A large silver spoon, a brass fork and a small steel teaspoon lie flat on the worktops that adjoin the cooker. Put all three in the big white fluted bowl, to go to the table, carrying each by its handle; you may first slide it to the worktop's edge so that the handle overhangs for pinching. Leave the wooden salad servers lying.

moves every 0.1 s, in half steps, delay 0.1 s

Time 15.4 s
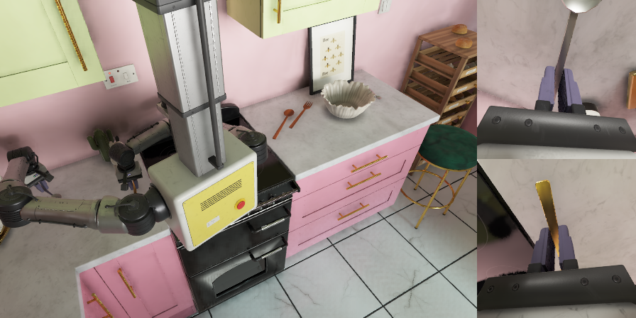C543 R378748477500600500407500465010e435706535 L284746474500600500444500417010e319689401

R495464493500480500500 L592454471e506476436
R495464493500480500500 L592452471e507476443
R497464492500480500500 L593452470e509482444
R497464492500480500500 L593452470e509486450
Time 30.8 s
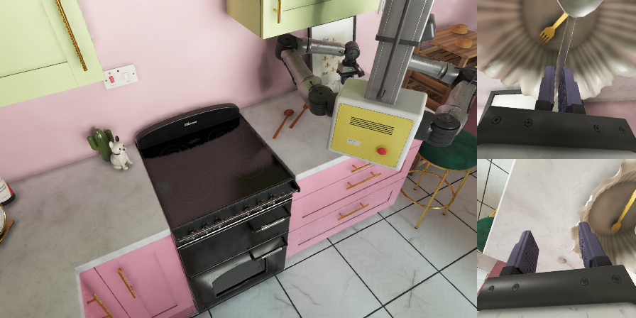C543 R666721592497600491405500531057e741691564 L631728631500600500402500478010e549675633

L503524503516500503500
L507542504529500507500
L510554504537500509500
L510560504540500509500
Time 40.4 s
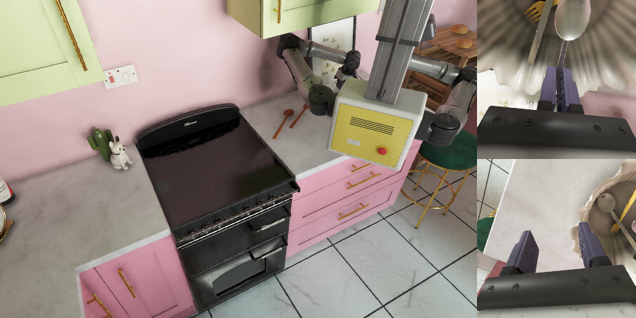C543 R666721592497600491405500531057e741691564 L624736632484593532411500454007e555674634

L480534511543500521500e555504513
L485534505531500516500
L492530503518500510500
L496522502508500507500
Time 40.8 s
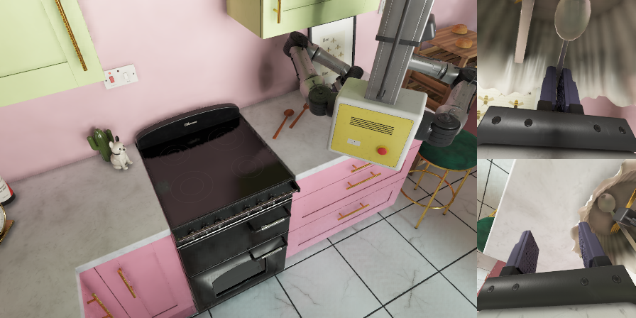C543 R666721592497600491405500531057e741691564 L620744634472577557411501455007e564675637

L499514502502500501516
hold
hold
hold
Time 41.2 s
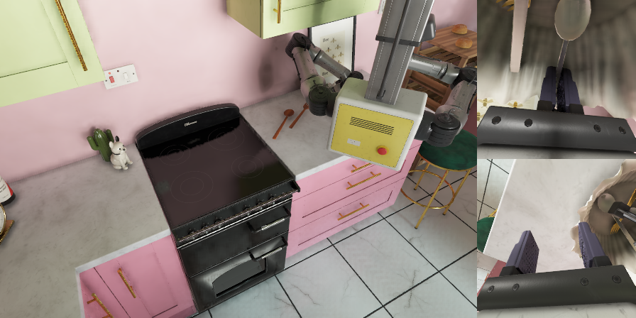C543 R666721592497600491405500531057e741691564 L620746634471576558411500455016e565676637

L500500500
hold
hold
hold
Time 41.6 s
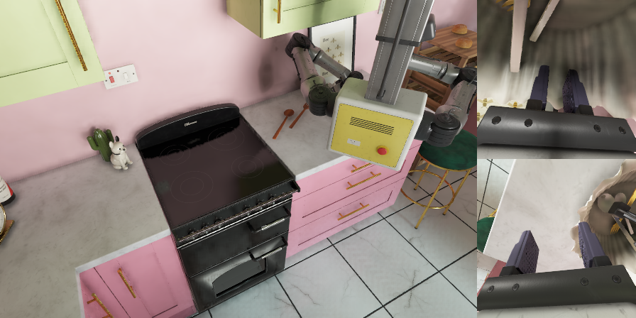C543 R666721592497600491405500531057e741691564 L620746634471577557411500455023e565676637

L501494496
L505486491499500502534
L509476487494500498500
L510468482487500494500
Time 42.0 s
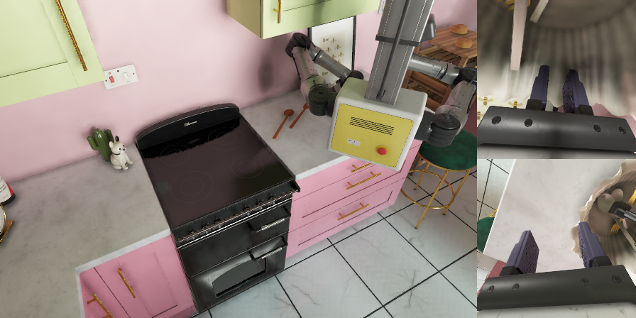C543 R666721592497600491405500531057e741691564 L620744633471577557411500455023e565675637

L510460482476500487500
L509456484465500483500
L506450490459500477500
L505442491456500477500
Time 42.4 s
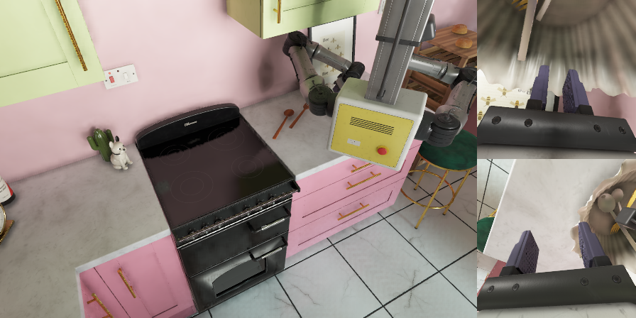C543 R666721592497600491405500531057e741691564 L622735629479589540411500455027e555672634

L504432493457500479500
L504422493462500480500e452486476
L502420494469500484500e465482480
L502426494476500487500e479484484
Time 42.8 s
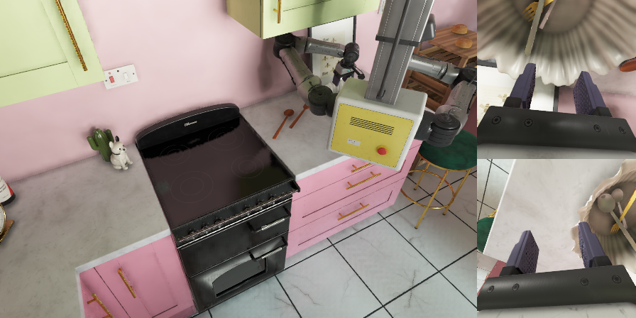C543 R666721592497600491405500531057e741691564 L623718627495599509411500455057e544670629

L503446497484498491500
L501464498488500495500
L501484498494500498500
L500496500
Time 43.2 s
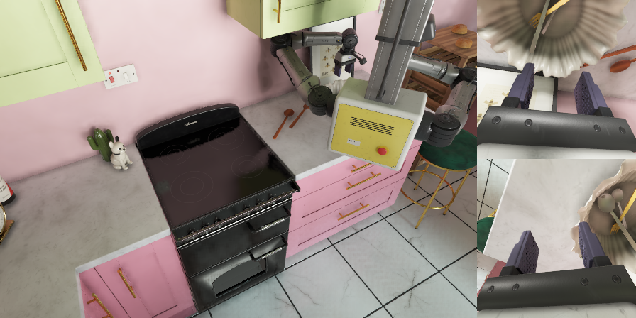C543 R666721592497600491405500531057e741691564 L623709627500600500411500455057e542668628

hold
hold
hold
hold
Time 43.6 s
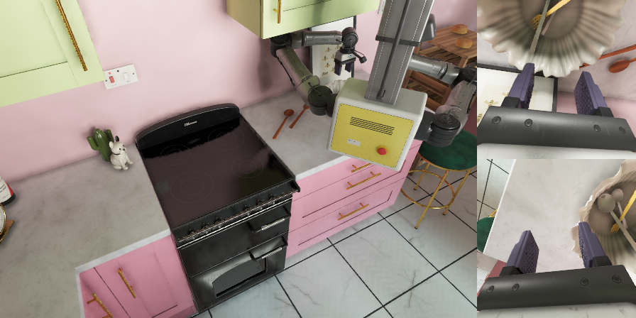C543 R666721592497600491405500531057e741691564 L623709627500600500411500455057e542668628

hold
hold
hold
hold
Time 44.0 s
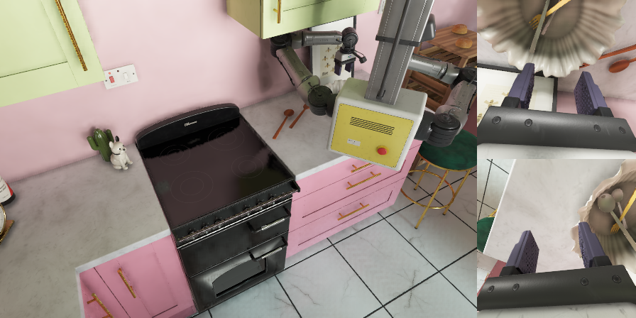C543 R666721592497600491405500531057e741691564 L623709627500600500411500454057e542668628

done
